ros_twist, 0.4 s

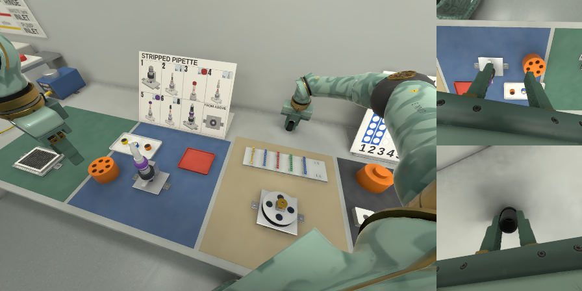R 515 -598 22, 9 -12 -99, -79 -61 0, 24. L 519 141 245, 0 0 -100, 84 54 0, 52. Base. Head -28 48. Camera 145 -37 546, 59 -31 -74, -47 -88 0

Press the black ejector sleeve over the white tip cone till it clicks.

right_twist: {linear: {x: 0.000, y: 0.000, z: 0.000}, angular: {x: 0.00, y: 0.00, z: 0.00}}
right_gripper: {position: 0.000}
left_twist: {linear: {x: -0.035, y: 0.226, z: 0.006}, angular: {x: 0.01, y: -0.01, z: 0.72}}
left_gripper: {position: 0.052}
cmd_vel: {linear: {x: 0.000, y: 0.000}, angular: {z: 0.000}}
head: {pan: 0.00, tilt: 0.00}
